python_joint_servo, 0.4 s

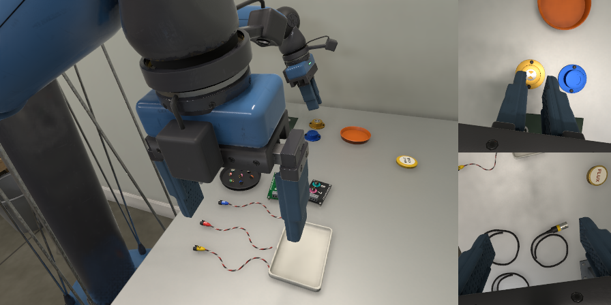R joints -12 9 107 5 -110 98, 486 -110 264, 8 11 -99, 99 11 10, 94. L joints 53 -2 82 19 -66 125, 369 488 71, 40 3 -92, 7 -100 0, 20. Torso joints 845. Base. Camera 597 -280 469, -46 68 -57, 85 51 -8
right.servo_j([-0.208, 0.161, 1.870, 0.093, -1.926, 1.703])
right.gripper.move(0.094)
left.servo_j([0.927, -0.029, 1.431, 0.338, -1.148, 2.188])
left.gripper.move(0.020)
torso.move(0.845)
base.move(0.000, 0.000, 0.000)

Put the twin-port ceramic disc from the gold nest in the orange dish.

left.servo_j([0.793, 0.138, 1.200, 0.134, -1.214, 2.294])
